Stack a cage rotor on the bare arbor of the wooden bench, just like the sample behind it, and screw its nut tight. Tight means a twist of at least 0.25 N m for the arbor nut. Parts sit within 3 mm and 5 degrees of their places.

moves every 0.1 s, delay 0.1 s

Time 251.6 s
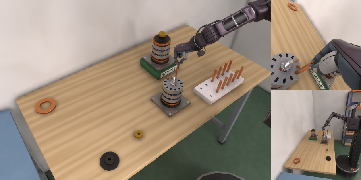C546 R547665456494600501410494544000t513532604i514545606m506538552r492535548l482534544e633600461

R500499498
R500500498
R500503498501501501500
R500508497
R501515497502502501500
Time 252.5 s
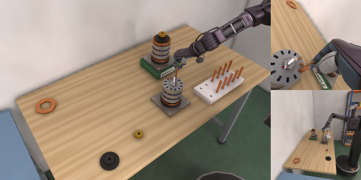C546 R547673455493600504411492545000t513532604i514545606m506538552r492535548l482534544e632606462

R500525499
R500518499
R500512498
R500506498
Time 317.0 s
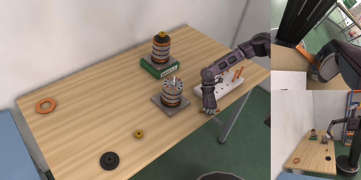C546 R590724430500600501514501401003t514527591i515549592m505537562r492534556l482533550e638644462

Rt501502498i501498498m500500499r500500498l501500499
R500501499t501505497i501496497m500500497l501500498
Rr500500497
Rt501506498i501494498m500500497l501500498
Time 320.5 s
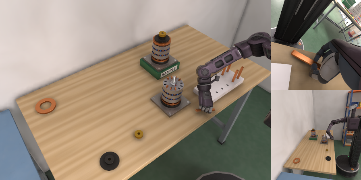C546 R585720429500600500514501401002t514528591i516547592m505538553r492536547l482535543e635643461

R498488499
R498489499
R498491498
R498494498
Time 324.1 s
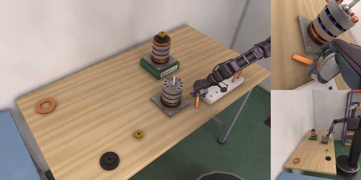C546 R578714448500600500402500517002t516528591i517547592m505538553r492536547l482535543e659645465

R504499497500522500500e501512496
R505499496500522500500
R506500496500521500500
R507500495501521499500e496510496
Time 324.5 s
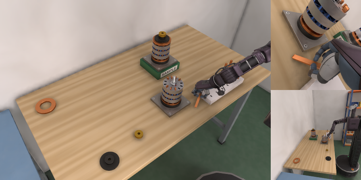C546 R580714447500600500411501546002t516528591i517547592m505538553r492536547l482535543e661650463

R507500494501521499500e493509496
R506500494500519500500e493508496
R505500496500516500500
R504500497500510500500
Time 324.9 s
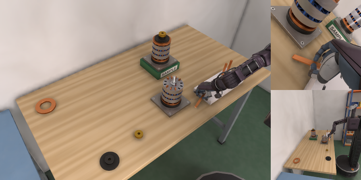C546 R583714445500600499426501568002t516528591i517547592m505538553r492536547l482535543e659654461

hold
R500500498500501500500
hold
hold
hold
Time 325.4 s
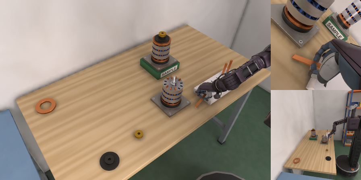C546 R583714445500600500431501572002t516528591i517547592m505538553r492536547l482535543e658656460

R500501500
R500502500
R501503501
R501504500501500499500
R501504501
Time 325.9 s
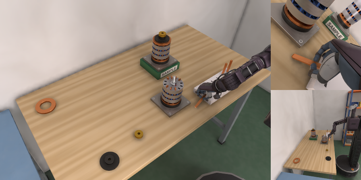C546 R583715445500600500431501572002t516528591i517547592m505538553r492536547l482535543e658656460

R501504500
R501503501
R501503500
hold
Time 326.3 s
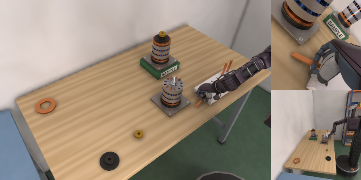C546 R584717446501600500431501572002t516528591i517547592m505538553r492536547l482535543e659656460

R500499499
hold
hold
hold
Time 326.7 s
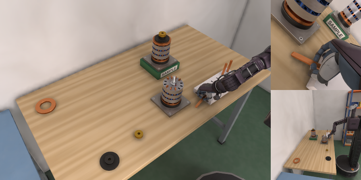C546 R584717446501600500431501572002t516528591i517547592m505538553r492536547l482535543e659657460

hold
R499500499
hold
Rt501503498i500497498
R500499499t500499500i500501500
R500498499t500497500i500503500
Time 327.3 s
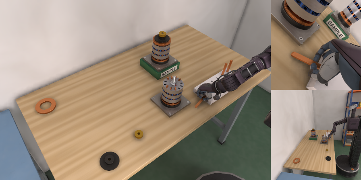C546 R584717446501600500431501572002t516528591i517547592m505538553r492536547l482535543e659657460

Rt500495500i500505500
R500494499t499492501i499510500m500499503r500500501l500499502
R500487499t499495500i498508500m500499506r500499503
R499478499m500499506r500497504l501498505
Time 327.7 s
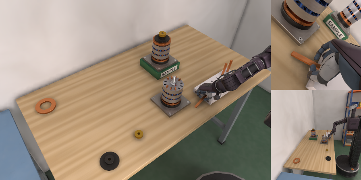C546 R584716446501600500431501572010t516523591i517552592m505537554r492536547l482535543e659656460

R499471499t499500499m500500505r500499505l500499502e497480509
R500475499i499501500m500500503l501498503e496477510
R500486500m500500502r500499503l500499502
R500496499m500500502r500500502l500500503
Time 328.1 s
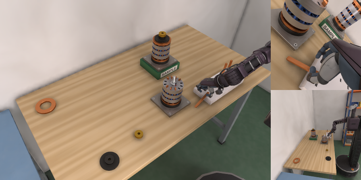C546 R584707446501600501431500572014t515521591i515558592m505536561r492534552l482533547e658650463

Rr500500502l500500501
Rl500500501
Rr500500501
Rt500498504i499504505
Rt500489511i498514512
Rt500478513i499524512
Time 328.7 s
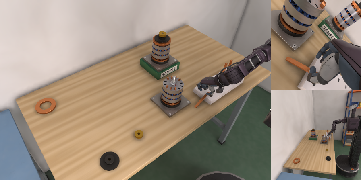C546 R584706446501600500431501572015t514520591i514559593m505536563r492534555l482533550e658649463

Rt499474509i500524506
Rt499480502i501514501
Rt498490499i500506499
Rt499496499
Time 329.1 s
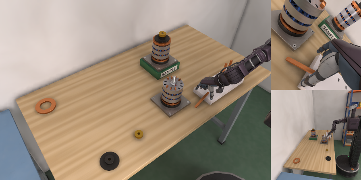C546 R584706446501600500431501572056t514493604i513587604m505536563r492534555l482533550e658649463

hold
R501499500t500510501i500494501
R506496505500501500500t500512501i500488501e507490504
R513493509500502501500t500514501i500487501e513482506
R517493512500503501500t500511500i500488500
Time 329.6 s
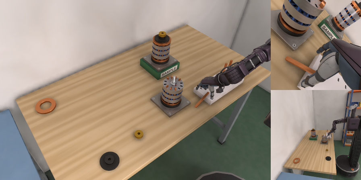C546 R585705447501600500431501573048t513498605i513581605m505536563r492534555l482533550e659648464

R517497512500503501500t500511500i500488500
R512505508t500511500i500489500
R505512503500501500500t500510500i500488500
R500516500t500509500i500489500
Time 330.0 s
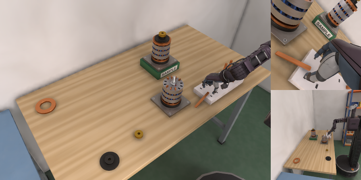C546 R591704452500600500434500575027t513512605i513566605m505536563r492534555l482533550e666644465

R499516499t500508500i500494500
R500513499t500504500i500496500
R500510498t500501499i500497499
R500505499t500505498i501493498m500500499r500500499
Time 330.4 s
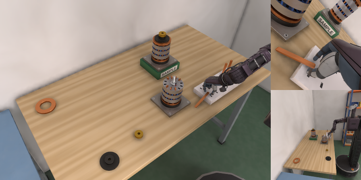C546 R591710452500600500434500575013t513521605i513557606m505536563r492534555l482533550e666647464

Rt500502500i499500500m499500500r500500501
Ri500502501
Rr500500501
Ri500499500
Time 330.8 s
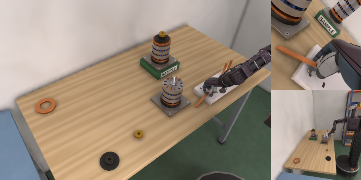C546 R591712452500600500434500575010t513523605i513555605m505536562r492534556l482533550e666648463

Rt500505500i500495500m501500500
Rt500506500
Ri501495500
Rt500505500i501494500
Rt500501500i501497500
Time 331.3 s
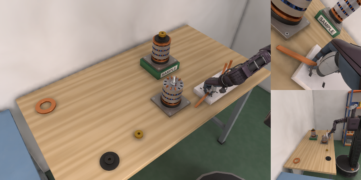C546 R591712452500600500434500575003t513528605i513551606m506536562r492534556l482533550e666648463

Rt500505498i500495498m500500499r500500499
Rt500507497i500494497m500500497r500500497l501501498
Rt501509498i501493498
Rm500500497
